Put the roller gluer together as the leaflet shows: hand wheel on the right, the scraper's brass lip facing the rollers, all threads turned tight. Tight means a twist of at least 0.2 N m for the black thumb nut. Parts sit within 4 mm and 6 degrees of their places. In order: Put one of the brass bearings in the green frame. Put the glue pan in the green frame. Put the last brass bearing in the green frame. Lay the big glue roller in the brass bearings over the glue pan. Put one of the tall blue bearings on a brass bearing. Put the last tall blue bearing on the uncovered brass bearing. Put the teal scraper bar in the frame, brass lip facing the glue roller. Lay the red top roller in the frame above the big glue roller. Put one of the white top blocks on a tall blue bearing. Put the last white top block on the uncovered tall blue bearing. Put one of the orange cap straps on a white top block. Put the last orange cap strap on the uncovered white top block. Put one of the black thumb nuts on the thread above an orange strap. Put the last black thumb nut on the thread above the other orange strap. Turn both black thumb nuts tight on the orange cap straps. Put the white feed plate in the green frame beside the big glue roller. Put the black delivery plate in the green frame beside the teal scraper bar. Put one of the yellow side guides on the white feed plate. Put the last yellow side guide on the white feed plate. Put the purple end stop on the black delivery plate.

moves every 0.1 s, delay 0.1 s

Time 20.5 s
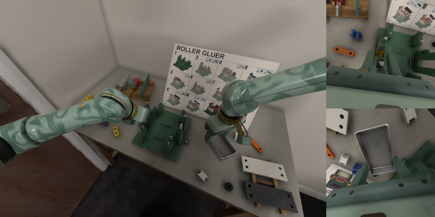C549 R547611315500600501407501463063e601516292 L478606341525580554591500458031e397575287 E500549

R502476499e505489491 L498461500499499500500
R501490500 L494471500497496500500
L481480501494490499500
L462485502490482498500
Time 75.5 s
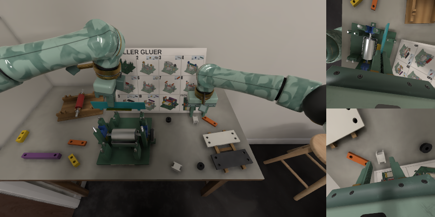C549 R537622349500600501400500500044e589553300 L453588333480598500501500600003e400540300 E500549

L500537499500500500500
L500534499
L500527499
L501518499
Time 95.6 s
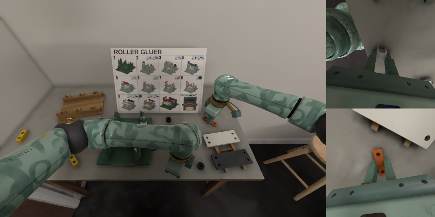C549 R554632348499600501432500427019e599564292 L510632294500600500545500589022e438579297 E500549

L496470502500493500500
L487457505500483500500e489468515
L477449508500473500500
L469448511499467500500
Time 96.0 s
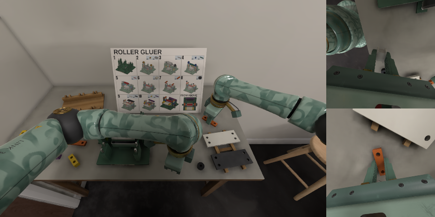C549 R554632348499600501432500427019e598564292 L508620296500600501532499595022e436571302 E500549

L464450513499463500500
L460453515499460500500e460451503
L455456517499458501500e456454496
L451462519499457501500e452458488
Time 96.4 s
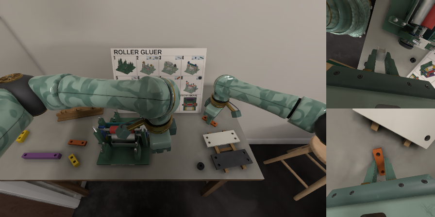C549 R554632348499600501432500427019e598564292 L493598301501600501478499598022e420549306 E500549

L448468520499458500500e452466481
L444475521500458500500
L442483521500458501500
L441493522499460501500
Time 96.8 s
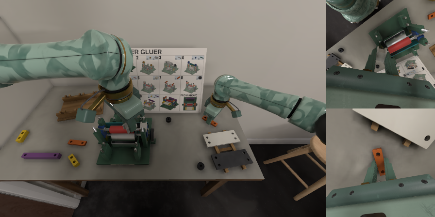C549 R554632348499600501432500427019e599564292 L470584310501600501424500565022e398534298 E500549

L442502522499463501500
L448511520500469501500
L458519516500475500500
L475525509500484500500
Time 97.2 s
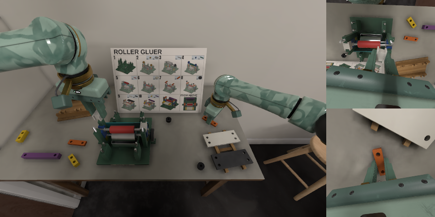C549 R554632348499600501432500427019e599564292 L446584320501600500401501516022e382532286 E500549

L490527504501493501500
R500500500 L497524501501498501500
L499519499
L500511499
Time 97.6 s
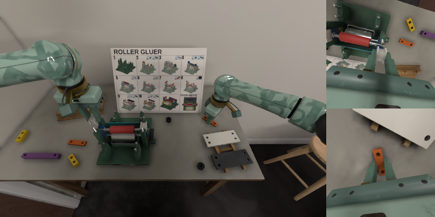C549 R554632348499600501432500427019e599564292 L439595322500600500400500501022e379538283 E500549

hold
hold
hold
L500502499
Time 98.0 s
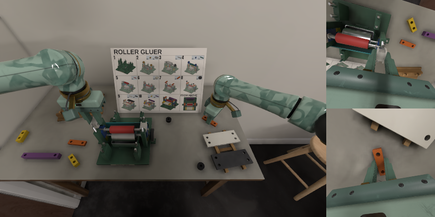C549 R554632348499600501432500427019e599564292 L439598322500600500400500501022e379539283 E500549

L500504499
L500506499
L500508500
L500510500
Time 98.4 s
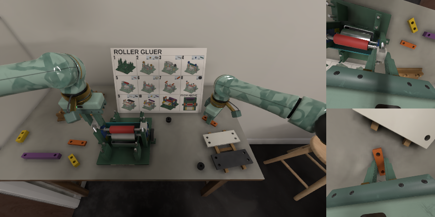C549 R554632348499600501432500427019e599564292 L439601322500600500400500501022e379540283 E500549

L500511499
L500510499
L500506500
L500503500
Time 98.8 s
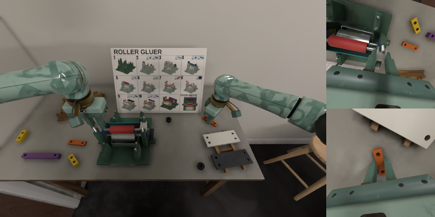C549 R554632348499600501432500427019e599564292 L439605322500600500400500501022e379543283 E500549

L500502500
hold
hold
L500500499500500500510
hold
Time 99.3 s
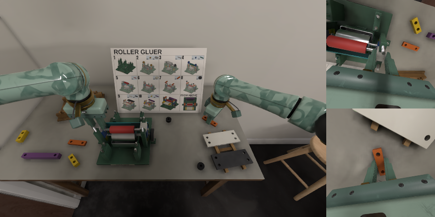C549 R554632348499600501432500427019e599564292 L439606322500600500400500501022e379543283 E500549

hold
hold
R500498500 L500497500
R499489499500498500500 L500487500
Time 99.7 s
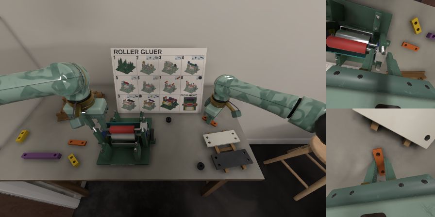C549 R554632348499600501432500427019e599564292 L439606322500600500400500501032e379543283 E500549

R495479498500495500500 L500475500500498500500
R485473494500486500500 L499464499500490500500
R473471490500477500500 L497459499500483500500
R463471487500468500500 L494468499500482500500
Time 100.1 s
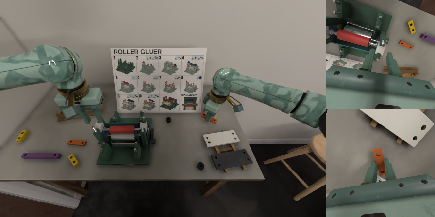C549 R549623346499600501444501417019e599561293 L439594322500600500400500491032e378538282 E500549

R457471485500461500500 L490483499500484500500
R456473484500459500500 L483502499500481500500
R457475484500459500500 L476518499500476500506
R458477484500459500500 L471531498500468500500
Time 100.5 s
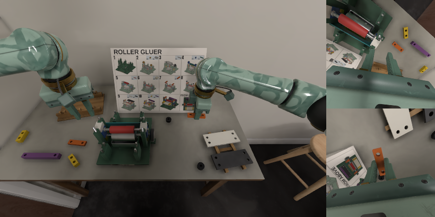C549 R531611340499600501499501400019e592557298 L433590322500600500408501462034e376533279 E500549

R459479485500460500500 L469538497500462501505
R459479485500460500500 L467541497500460501500
R459479485500460500500 L467541497501460500500
R458479484500459500500 L467540497501462500500
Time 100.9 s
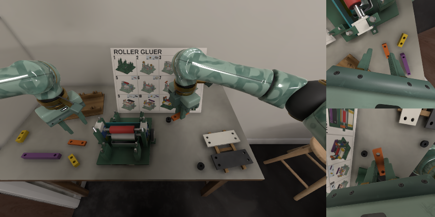C549 R513602333499600501558501419019e580554303 L419607321500600500443500418043e370539271 E500549

R456479484500459500500 L470538497501467500500
R454479484500460500500e459497505 L479531498500476500500
R454481483500462500500 L488523499500485500500
R459486484500469501500 L495512500501493501500
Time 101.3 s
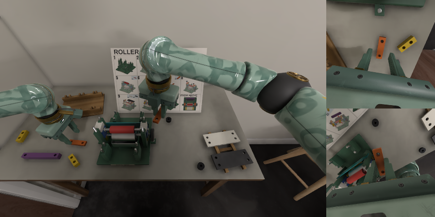C549 R493593327500600500595500468019e564551307 L408622321500600500485500401043e367544265 E500549

R468492487500477501500 L499503499501498501500
R481501493500486500500 L501499499500500500500
R491508497501493500500
R497507499
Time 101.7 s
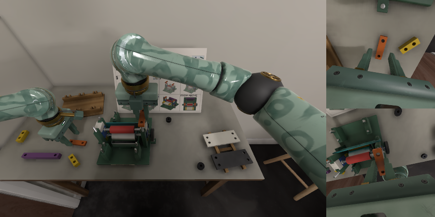C549 R480591322500600500600500499019e550551307 L407625321500600500489500401043e367545265 E500549

hold
R501499499
hold
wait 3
R501500500
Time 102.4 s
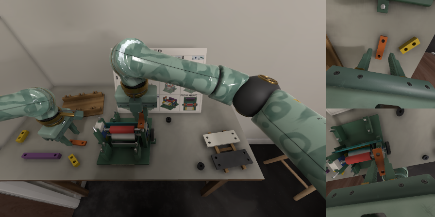C549 R480593322500600501600500500019e549553306 L407624321500600500489500401043e367545265 E500549

hold
hold
hold
R500501499 L501506499
R500503499 L501513499
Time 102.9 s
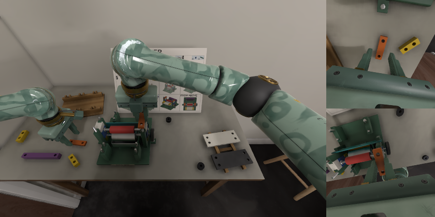C549 R480593322500600501600500500019e549553306 L407624321500600500489500401043e367545265 E500549

R500506500 L501516500
R500508500 L500515500
R500512499 L500510499
R500514499 L500506499
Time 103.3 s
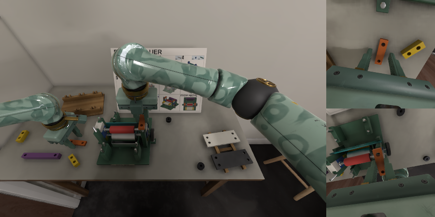C549 R480596322500600501600500500019e549555306 L407631321500600500488500401043e368547267 E500549

R500511500 L500503500
R500508499 L500501500500500500460
R500504499 L500500500500500500460
R500502499 L500500499500500500460
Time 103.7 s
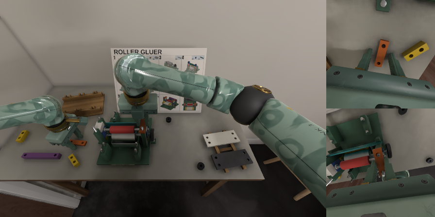C549 R480601322500600501600500500019e549559305 L407633321500600500489500401043e369548267 E500549

L500500499500500500481
hold
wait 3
R500501500500500500511
hold
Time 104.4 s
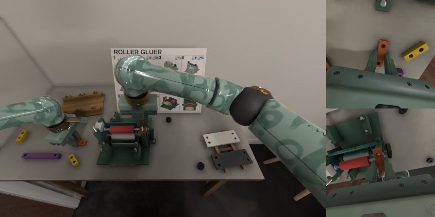C549 R480601322500600501600500500019e549559305 L407633321500600500489500401019e369548267 E500549

hold
hold
R500492499 L501493500500501500500
R500479499e500488503 L501481500500504500500
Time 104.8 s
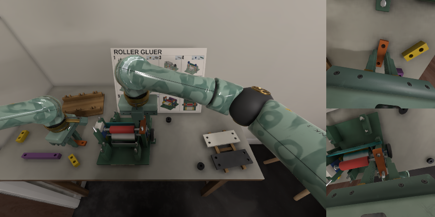C549 R480602322500600500600500500030e549559305 L407633321500600500489500401019e369548267 E500549

R502472499 L505466500500514500500
R503474497 L511455500500527500500
R512484494 L517451501500535500500
R526498488 L521453501500539500500
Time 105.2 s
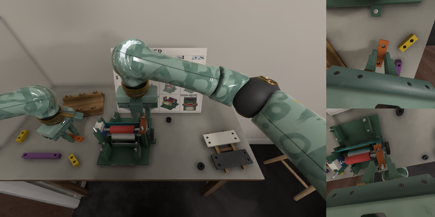C549 R481592322500600501600500500030e550553306 L409620321500600501467501406019e367544266 E500549

R538511482500500500503 L525457502500541500500
R546521477 L529460502499541500500
R549527475499500500507e551525488 L533464502499540500500
R550529474e551528483 L537468502500539500500
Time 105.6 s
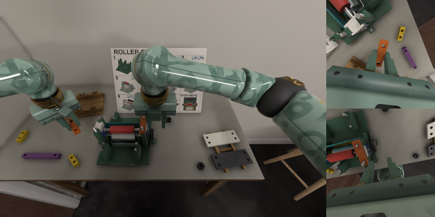C549 R496595314500600502600500500033e566555306 L420601321500600501419500442019e369539270 E500549

R550530474499500500506e550526478 L537476502500535500500
R550532475e549525472 L534487501500527500500
R547532476e546525467 L525497501500518500500
R543533477 L513507500500510500500
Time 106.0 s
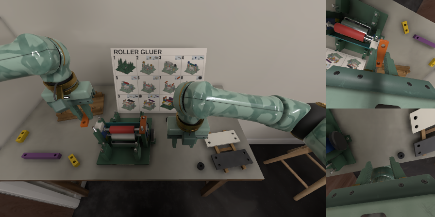C549 R517609304499600501600501500046e589567296 L436591322500600501400500490019e377535280 E500549

R534531482500500499500 L504509500500505499500
R522526488 L501505500
R512517494
R505507498
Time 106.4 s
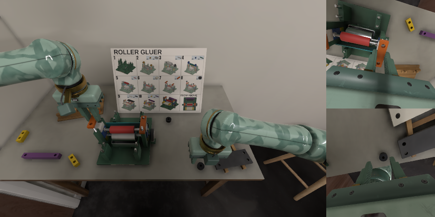C549 R532622296499600501600501500046e603576282 L439593323500600500400500501019e379537282 E500549

R501501499
hold
hold
hold
R499506500 L500501499
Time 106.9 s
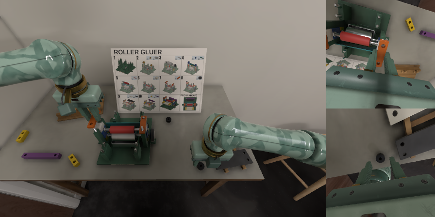C549 R533624295500600501600500500046e604577280 L439594323500600500400500500019e379537282 E500549

R499513500 L500504499
R500515500 L500506499
R500514500 L500508499
R500510499 L500511500
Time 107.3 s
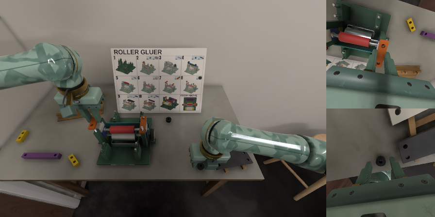C549 R533629296500600501600500499046e603580278 L439596322500600500400500500019e379538282 E500549

R500506499 L500514500
R500504500 L500512499
R500502500500500500460 L500508499
R500500499500500500460 L500504499
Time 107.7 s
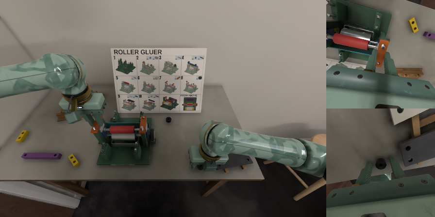C549 R533632296500600501600500499045e603582277 L439601322500600500400500500019e379541282 E500549

R500500499500500500469 L500502500
hold
hold
L500501499500500500511
hold
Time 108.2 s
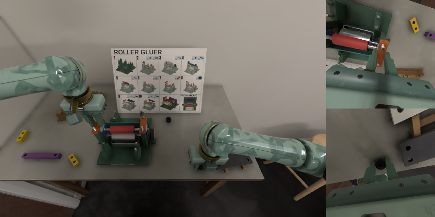C549 R533632296500600501600500499026e603582277 L439602323500600501400500500019e379542283 E500549

hold
hold
R500494500500499500500 L500492500
R499484500500498500500 L500480500
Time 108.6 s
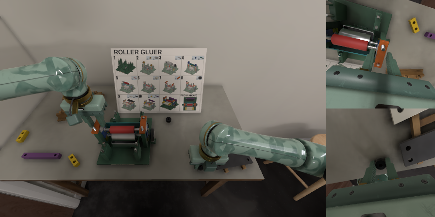C549 R533632296500600501600500500026e603582277 L439603322500600501400500500030e379542282 E500549

R492475503500492500500e493490514 L499472500
R481469507500482500500 L497471501
R469466511500473500500 L489479504
R461465514500467500500 L476491509
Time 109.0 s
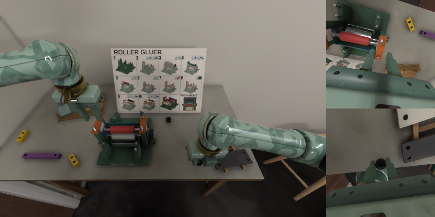C549 R529623297500600501599500514026e599578283 L438592323501600501400500500030e378536282 E500549

R457466516500463500500 L464502514
R456467516500461500500e454486527 L454511518
R456468516500460501500 L452518519
R456469517500460501500 L455522518
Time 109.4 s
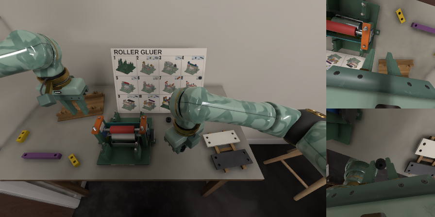C549 R511608304501600500577499564026e581570298 L424592329501600501400501500030e374538276 E500549

R456471517501461501500 L465523513
R455472516501463501500e454479511 L478522508
R459477515501469501500e460476508 L490515504
R466485513501477501500 L497506501
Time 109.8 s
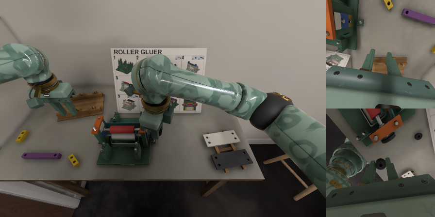C549 R491594311500600500527500596026e560561305 L408602335501600500400501500030e371542273 E500549

R477495509500485501500
R488505505501492500500
R496508502501497500500
R500505500
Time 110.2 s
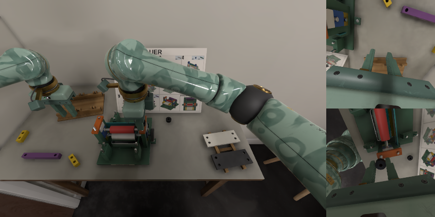C549 R480592316500600501501499600026e548559305 L407604335500600501400500500030e371543272 E500549

hold
hold
hold
R500501499
R500504499
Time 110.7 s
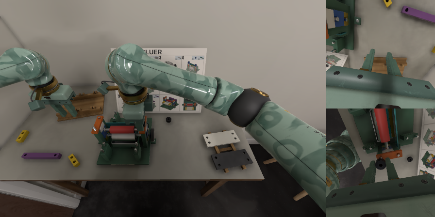C549 R480593316500600501500499600026e548560304 L407604335500600501400500500030e371543272 E500549

R500506500
R500507500
R500507499
R500507499
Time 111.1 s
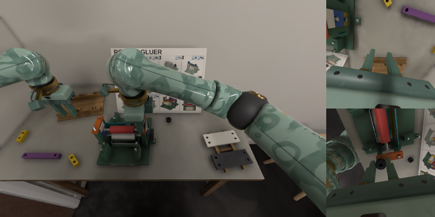C549 R480596316500600501501499600026e548562304 L407604335500600501400500500030e371543272 E500549

R500505500
R500502500
R500502499
hold
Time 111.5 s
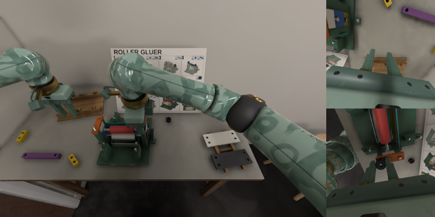C549 R480598316500600501501499600026e548564303 L407604335500600501400500500030e371543273 E500549

hold
R500502499500500500510
R500502499500500500509
hold
hold
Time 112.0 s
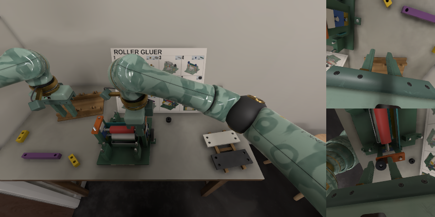C549 R480598316500600501500499600035e548564303 L407604335500600501400500500030e371543272 E500549

R500497500
R501487500
R501477501500503500500
R503478504500516500500
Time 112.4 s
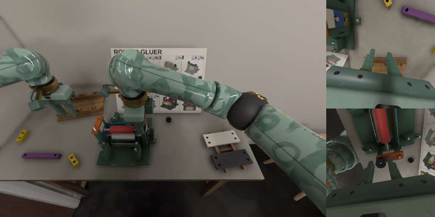C549 R480594316500600501501499600035e548562304 L407604335500600501400500500030e371543272 E500549

R505484509500530500500
R507491512500538500500
R509496513500541500500e510488503
R511499512500542500500
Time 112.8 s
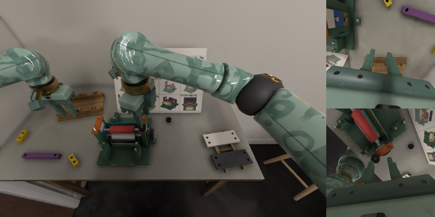C549 R483589320500600501546499589035e551552307 L407604335500600501400500500030e371543272 E500549

R512500510500542500500
R513502508500542500500
R513503505500542500500
R513504501501542500500
